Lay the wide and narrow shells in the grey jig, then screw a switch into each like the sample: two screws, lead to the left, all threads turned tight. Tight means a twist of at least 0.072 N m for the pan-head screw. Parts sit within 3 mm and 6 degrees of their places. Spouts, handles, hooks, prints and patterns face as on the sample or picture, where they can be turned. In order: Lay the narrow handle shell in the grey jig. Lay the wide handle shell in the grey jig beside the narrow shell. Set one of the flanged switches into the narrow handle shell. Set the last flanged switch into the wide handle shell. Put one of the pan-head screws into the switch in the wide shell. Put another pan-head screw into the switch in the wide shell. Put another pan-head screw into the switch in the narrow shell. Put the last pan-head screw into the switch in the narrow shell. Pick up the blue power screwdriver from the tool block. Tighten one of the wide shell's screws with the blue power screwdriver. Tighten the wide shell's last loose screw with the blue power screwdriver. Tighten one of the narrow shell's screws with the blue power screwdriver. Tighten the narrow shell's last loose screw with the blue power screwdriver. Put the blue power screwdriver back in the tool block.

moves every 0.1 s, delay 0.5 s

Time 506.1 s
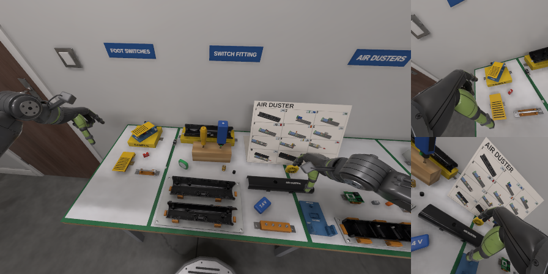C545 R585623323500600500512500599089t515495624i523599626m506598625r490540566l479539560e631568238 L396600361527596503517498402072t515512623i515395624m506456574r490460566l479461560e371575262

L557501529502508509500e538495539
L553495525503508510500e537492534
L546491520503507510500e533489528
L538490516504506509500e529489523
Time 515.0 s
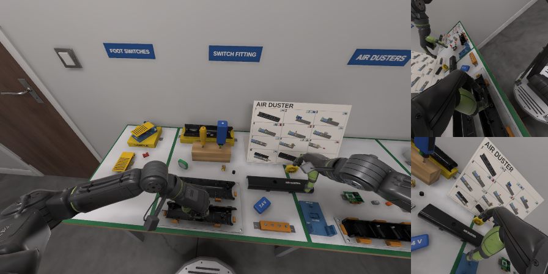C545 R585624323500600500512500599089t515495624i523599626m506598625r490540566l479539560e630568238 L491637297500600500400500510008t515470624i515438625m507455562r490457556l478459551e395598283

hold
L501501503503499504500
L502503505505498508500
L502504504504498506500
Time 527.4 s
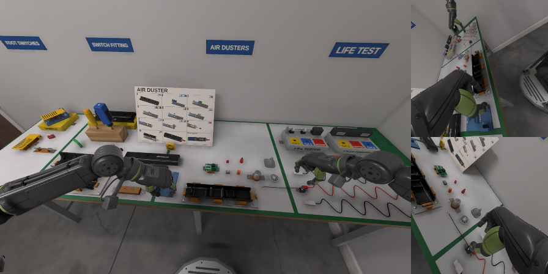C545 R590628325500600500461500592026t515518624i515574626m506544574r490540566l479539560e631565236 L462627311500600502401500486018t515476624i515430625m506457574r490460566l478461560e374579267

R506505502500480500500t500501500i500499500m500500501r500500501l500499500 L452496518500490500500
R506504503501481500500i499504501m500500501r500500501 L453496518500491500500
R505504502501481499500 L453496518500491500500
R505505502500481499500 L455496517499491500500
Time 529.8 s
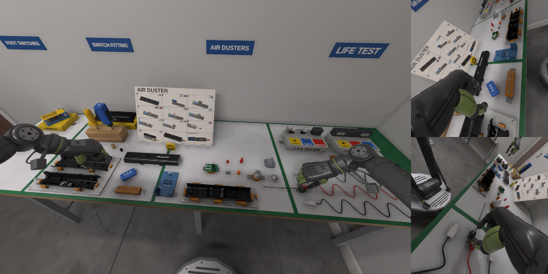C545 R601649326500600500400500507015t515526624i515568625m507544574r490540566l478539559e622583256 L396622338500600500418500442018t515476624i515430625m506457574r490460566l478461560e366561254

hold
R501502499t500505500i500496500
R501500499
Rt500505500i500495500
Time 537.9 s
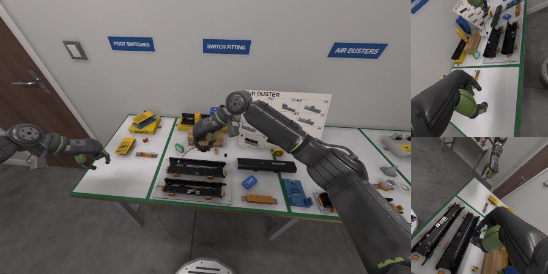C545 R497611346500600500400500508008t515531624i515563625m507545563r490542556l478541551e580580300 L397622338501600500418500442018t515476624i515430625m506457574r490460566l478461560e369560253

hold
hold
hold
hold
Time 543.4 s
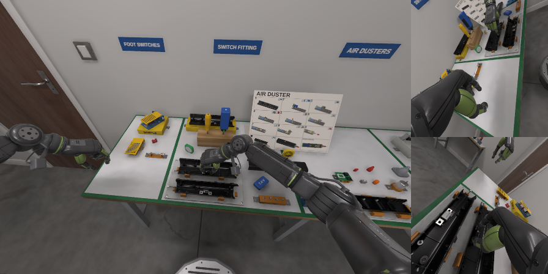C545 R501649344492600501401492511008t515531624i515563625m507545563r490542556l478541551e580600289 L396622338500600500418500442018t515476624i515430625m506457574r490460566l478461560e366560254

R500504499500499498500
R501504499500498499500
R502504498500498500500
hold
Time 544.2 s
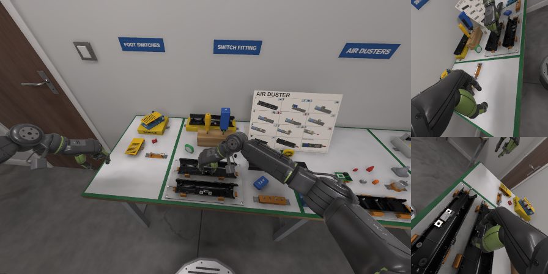C545 R500649345500600501401500514009t515530624i515561625m507545563r490543556l478541551e578597291 L396622338500600500418500442018t515476624i515430625m506457574r490460566l478461560e366561254

R501494499
hold
hold
hold
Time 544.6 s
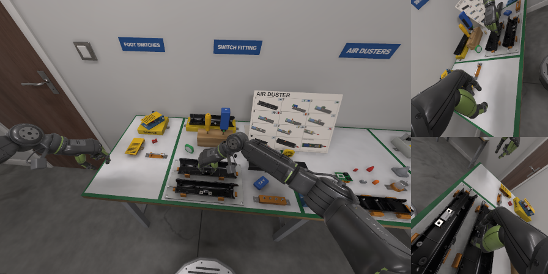C545 R500649344500600501401499513009t515530624i515562625m507545563r490543556l478541551e578597291 L397622338500600500418500442018t515476624i515430625m506457574r490460566l478461560e366561254

R502500500498498504500
R502501501497497507500
R502502500498498506500
R501502499
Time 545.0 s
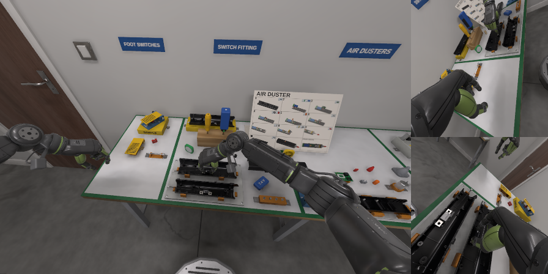C545 R500648344500600501401500513009t515530624i515562625m507545563r490543556l478541551e579597291 L397622338500600500418500442018t515476624i515430625m506457574r490460566l478461560e366560253

hold
hold
R501500498
hold
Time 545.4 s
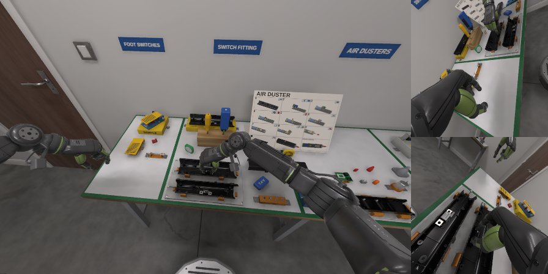C545 R500648344494600498401494510009t515530624i515562625m507545563r490543556l478541551e578598291 L397622338500600500418500442018t515476624i515430625m506457574r490460566l478461560e366560253

R501500498
hold
R502501499
R502501500
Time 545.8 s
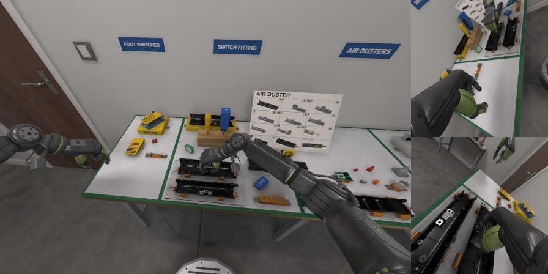C545 R500649344493600498401493510009t515530624i515562625m507545563r490543556l478541551e578598290 L397622338500600500418500442018t515476624i515430625m506457574r490460566l478461560e366560253

R502502500500499499500
R502502499500498497500
R502503499500499496500
R501503499500502495500
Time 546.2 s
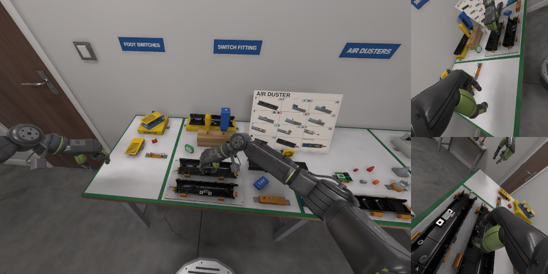C545 R500649344493600498401493510008t515530624i515562625m507545563r490543556l478541551e578598290 L396622338500600500418500442018t515476624i515430625m506457574r490460566l478461560e366560253

R500504499499504494500
R500504499499504495500t502514496i502489497
R500505499
R500505499500499499500
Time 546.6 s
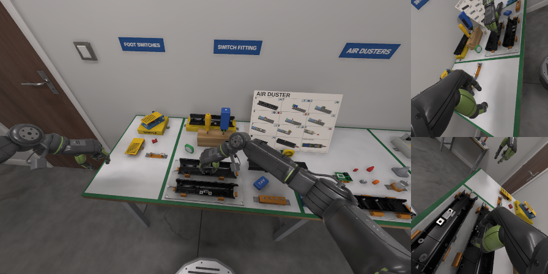C545 R501649344495600498400495508008t515530624i515562625m507545563r490543556l478541551e578598291 L397622338500600500418500442018t515476624i515430625m506457574r490460566l478461560e367561254

R501505499500498499500
R502505499500498499500
hold
hold
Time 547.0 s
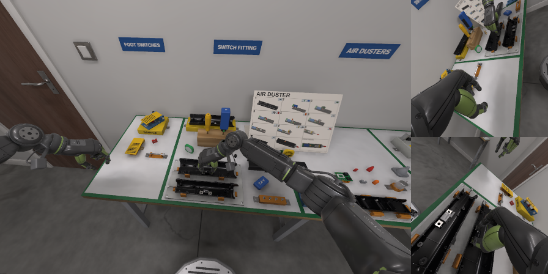C545 R500649345501600497401501513008t515530624i516562625m507545563r490543556l478541551e577597292 L397622338500600500418500442018t515476624i515430625m506457574r490460566l478461560e367561254

hold
R502500498
R502495498
R501495499
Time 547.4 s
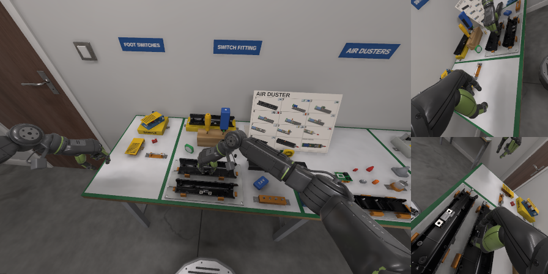C545 R500649345501600497401501510008t516530624i516562625m507545563r490543556l478541551e576596293 L396622338500600500418500442018t515476624i515430625m506457574r490460566l478461560e366561254

hold
hold
hold
hold
R503499500497498506500
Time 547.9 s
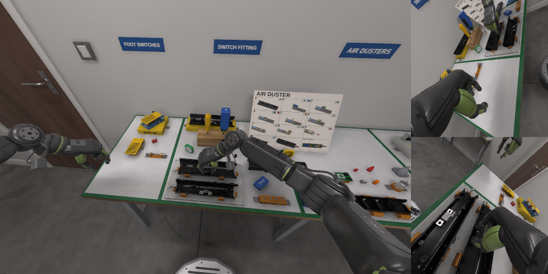C545 R500648344502600497401502510008t516531624i516562625m507545563r490543556l478541551e576596292 L397623338500600500418500442018t515476624i515430625m506457574r490460566l478461560e367561253

R505501500495496511500
R504502500496498509500
R502502499
hold
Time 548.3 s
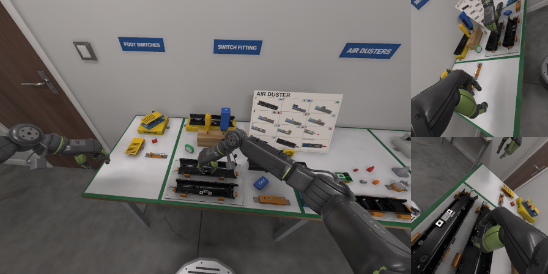C545 R500648344502600497401502510008t516531624i516562625m507545563r490543556l478541551e576596293 L397622338500600500418500442018t515476624i515430625m506457574r490460566l478461560e366560253

R500500498
R500500497
R501501497
hold
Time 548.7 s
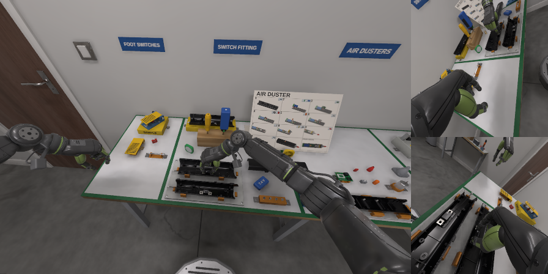C545 R501649344491599491401491508008t516531624i516562625m507545563r490543556l478541551e576598291 L396622338500600500418500442018t515476624i515430625m506457574r490460566l478461560e366560253

hold
R501502499
R502502500
R502503499500498499500
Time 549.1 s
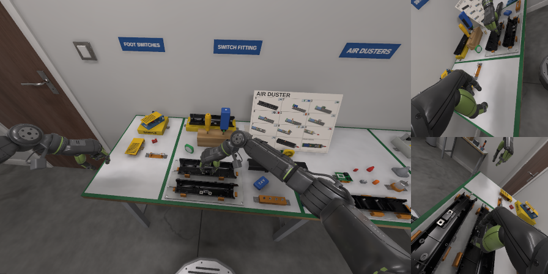C545 R501649344491599492401491508008t515531624i516563625m507545563r490543556l478541551e576598291 L396622338500600500418500442018t515476624i515430625m506457574r490460566l478461560e366560253

R502503499500497498500
R501503499500500496500
R501504499500503495500
R500504498500504495500
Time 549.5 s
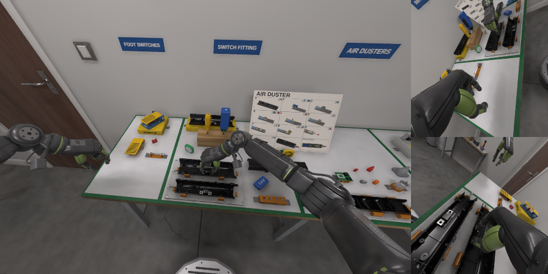C545 R501649344491599492401491508008t516531624i516563625m507545563r490543556l478541551e576598291 L396622338500600500418500442018t515476624i515430625m506457574r490460566l478461560e366561254

R500504499500504496500
R500504499500502497500
R500505499500499499500
R501505500499498499500
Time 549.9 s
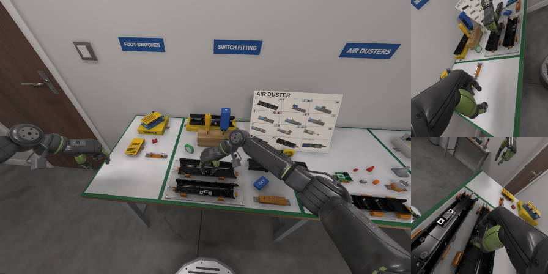C545 R501649344494599491400494506008t516531624i516563625m507545563r490543556l478541551e575597292 L397623338500600500418500442018t515476624i515430625m506457574r490460566l478461560e367561254

R502505499499498499500
hold
hold
R502499499500500500500
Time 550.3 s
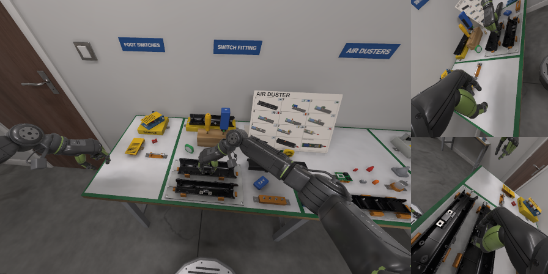C545 R500649344499600492400500510008t516531624i516562625m507545563r490543556l478541551e575597293 L396622338500600500418500442018t515476624i515430625m506457574r490460566l478461560e366561254

R502495499
R502494499
hold
Rt500513496
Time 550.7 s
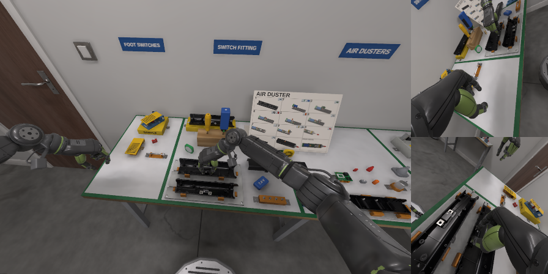C545 R500649345499600491400500507008t516531624i516562625m507545563r490543556l478541551e574596294 L396622338500600500418500442018t515476624i515430625m506457574r490460566l478461560e367561254

hold
R501499500
R502500501500499504500
R503501502500498508500
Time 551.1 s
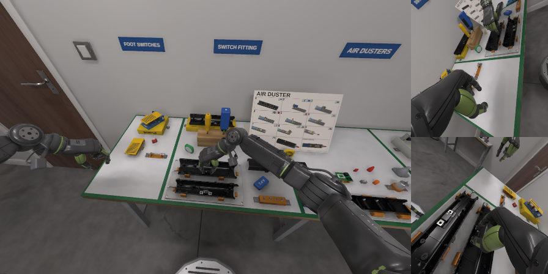C545 R501648344499600491400500507008t516531624i516563625m507545563r490543556l478541551e574596293 L397622338500600500418500442018t515476624i515430625m506457574r490460566l478461560e367561253

R503502501500499506500
R502502500
R500501499
R500501498
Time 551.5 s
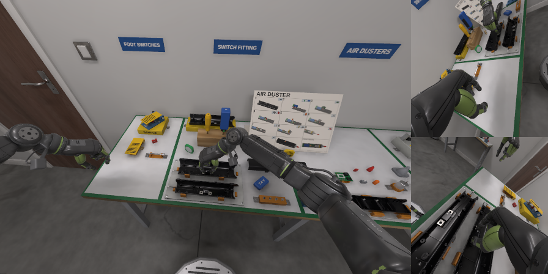C545 R501648344499600491400499507008t515531624i516563625m507545563r490543556l478541551e574596293 L397622338500600500418500442018t515476624i515430625m506457574r490460566l478461560e366560253

hold
R501501497
hold
R501502498
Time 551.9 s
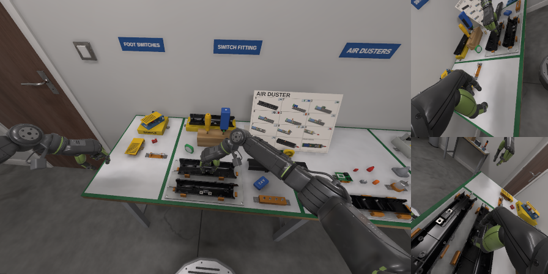C545 R501649345492599491400492506008t515531624i516563625m507545563r490543556l478541551e575597292 L397622338500600500418500442018t515476624i515430625m506457574r490460566l478461560e366560253

R501502499
R502502500t502511497
R502503500499498499500
R502503499499497498500
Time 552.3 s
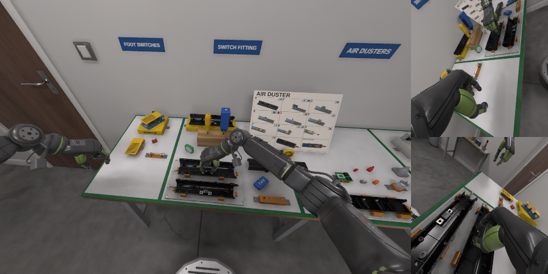C545 R501649345492599491400493506008t515531624i516563626m507545563r490543556l478541551e575598292 L396622338500600500418500442018t515476624i515430625m506457574r490460566l478461560e366561254

R501504498500500496500
R500504498500503495500
R500504498500504496500i502486495e499497504
R500504499499504497500
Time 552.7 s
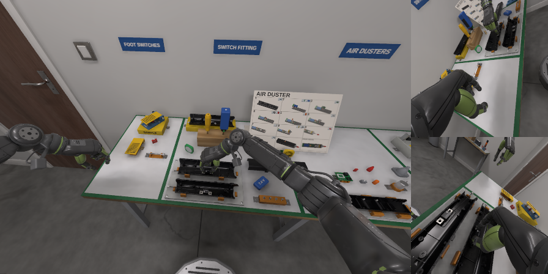C545 R501649345492599491400493505008t516532624i516564626m507545563r490543556l478541551e575598292 L396622338500600500418500442018t515476624i515430625m506457574r490460566l478461560e366561254

R500504499499501498500t501512497i501488496
hold
R501504498500498499500
R502505498500498499500
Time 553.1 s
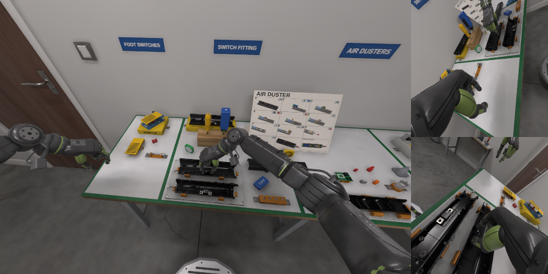C545 R501649345498600490400499506008t515531624i516563625m507545563r490543556l478541551e573596294 L397622338500600500418500442018t515476624i515430625m506457574r490460566l478461560e367561254

hold
hold
hold
R502504498
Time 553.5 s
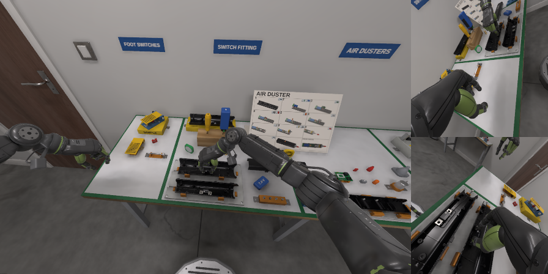C545 R500649345500599490400501508008t515530624i515562625m507545563r490543556l478541551e573595295 L396622338500600500418500442018t515476624i515430625m506457574r490460566l478461560e366561254

R502502498
R502499498500500500500
R502496498501501502500
R502494498502502505500
R503495497502503506500
R504498497502503506500
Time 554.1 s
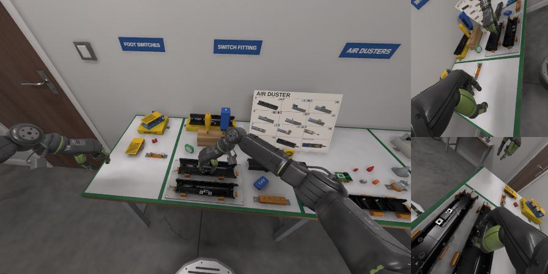C545 R500649345500599490400501506008t515530624i515562625m507545563r490543556l478541551e573595295 L397622338500600500418500442018t515476624i515430625m506457574r490460566l478461560e367561254

hold
hold
R500498499
hold
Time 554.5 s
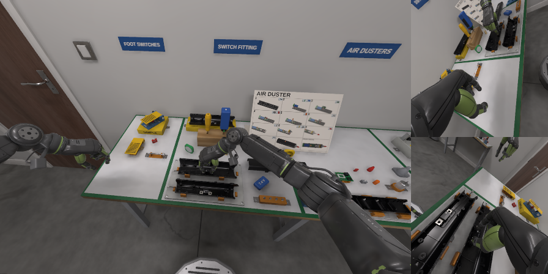C545 R501648345498600491400499507008t515530624i515562625m507545563r490543556l478541551e575596293 L397622338500600500418500442018t515476624i515430625m506457574r490460566l478461560e367560253

hold
R502500498505500501500
R502500497508499502500
R502500497506499502500
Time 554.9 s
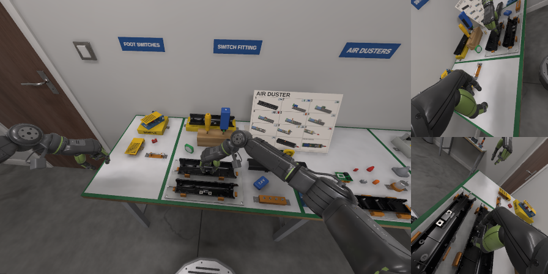C545 R501648344492599493401492510008t515530624i515562625m507545563r490543556l478541551e577597291 L396622338500600500418500442018t515476624i515430625m506457574r490460566l478461560e366560253

R501501498
hold
R500500500
R501500499
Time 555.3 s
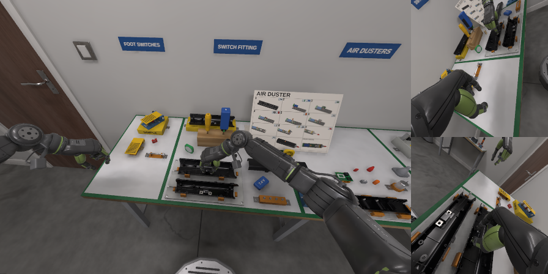C545 R501648344491600496401492510008t515530624i515562625m507545563r490543556l478541551e579598290 L397622338500600500418500442018t515476624i515430625m506457574r490460566l478461560e367560253

hold
R501500498
hold
hold
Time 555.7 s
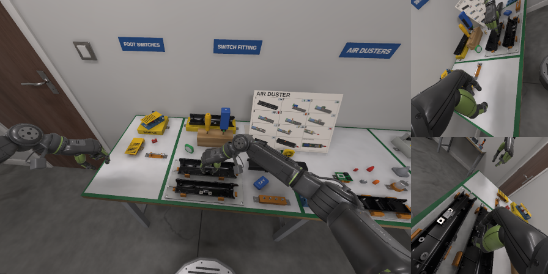C545 R501648344489599501401489509008t515530624i515562625m507545563r490543556l478541551e580599289 L396622338500600500418500442018t515476624i515430625m506457574r490460566l478461560e366560253

R501500499
hold
R502500500
R503500500500499500500
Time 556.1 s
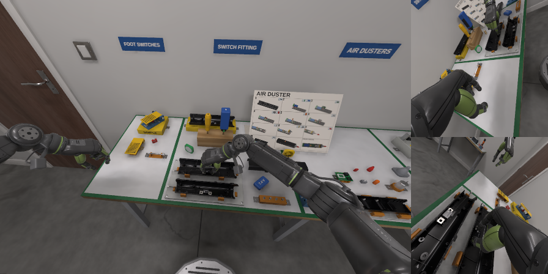C545 R501649344489599501401489509008t515530624i515562625m507545563r490543556l478541551e580599288 L397622338500600500418500442018t515476624i515430625m506457574r490460566l478461560e366560253

R502501499
R501501499500499499500
R501501498500499497500
R500501498500500496500
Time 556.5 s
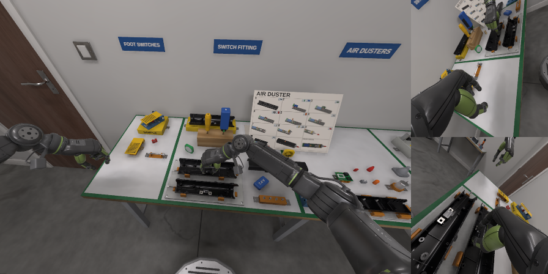C545 R501649344489599501401489509008t515530624i515562625m507545563r490543556l478541551e580599289 L396622338500600500418500442018t515476624i515430625m506457574r490460566l478461560e366560253

R499501499500502496500
R499502499500504496500
R499501499500504497500
R499501499499502498500
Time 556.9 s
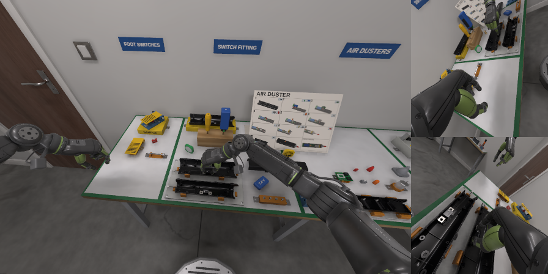C545 R501649344490600500401490507008t516531624i515563625m507545563r490543556l478541551e580599289 L396622338500600500418500442018t515476624i515430625m506457574r490460566l478461560e366561254

R499501499500499499500
R499501499500498500500
R500501498500498501500
hold
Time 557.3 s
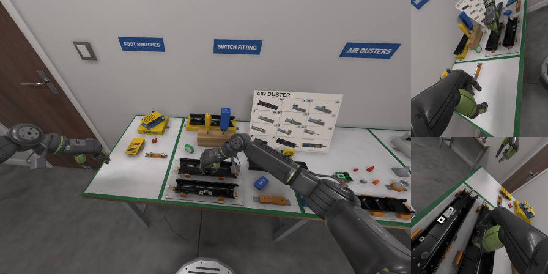C545 R501649344496600501401496510008t515531624i515563625m507545563r490543556l478541551e579598290 L397622338500600500418500442018t515476624i515430625m506457574r490460566l478461560e366561254

R501501498500499500500
hold
hold
R501500499t501506498i501494498
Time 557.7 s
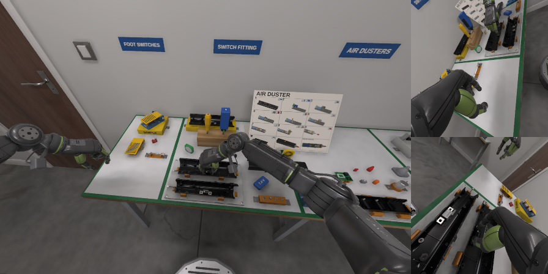C545 R501650344499600500401499510008t515531624i515563625m507545563r490543556l478541551e578597291 L396622338500600500418500442018t515476624i515430625m506457574r490460566l478461560e366561254

R501499499t500501500i500500501
Rt500498500i500502500
R501498499t500496500i500504500
R501497499t500494500i500505499m500500502r500499502l500499502
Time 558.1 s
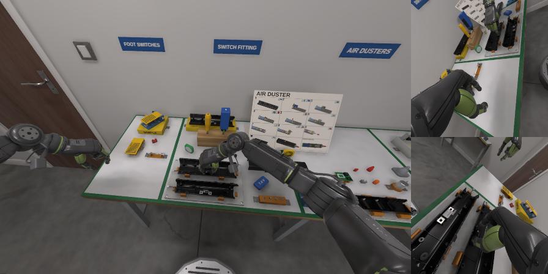C545 R501650344499600500400499509008t515531624i515563625m507545563r490543556l478541551e578597291 L396622338500600500418500442018t515476624i515430625m506457574r490460566l478461560e366561254

Rt500494500i500504500m500499507r500498506l501497503
R500496499t500497500m500498507r500499505l500498505
R501496499m499499507
R501497499m499500505r500500502l500500502
